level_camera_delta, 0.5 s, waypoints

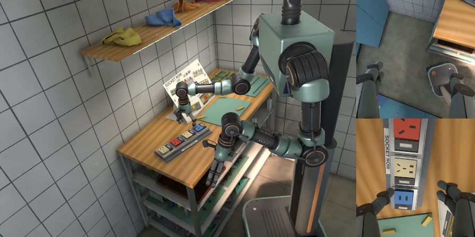R -85 923 1297, 0 100 1, -74 -1 67, 88, tips 0 -53 146, 12 52 147, -12 52 147. L 35 798 767, -29 96 1, 37 10 92, 126, tips 0 75 145, 12 -74 147, -12 -74 147. Base. Camera 1011, -9 56 82, 99 15 0

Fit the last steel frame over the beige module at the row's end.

R504501508499499500501t500499500i500501500m500500500 L504496509499500500500 B439408403
